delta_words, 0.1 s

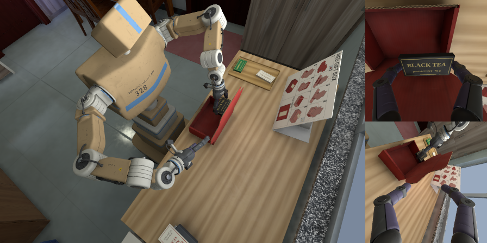R 5 677 248, 54 50 68, 62 -78 7, 66, tips 0 -41 146, 0 41 147. L 133 836 521, 17 98 -13, 53 2 85, 103, tips 0 61 147, 0 -58 147. Base. Camera 962, -9 89 45, 100 10 0

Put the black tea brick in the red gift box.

R near 1t500500500i500500500 L left 18 down 2 near 48 tipaway 1 cw 1 close 15t500465499i500551493 B500500500
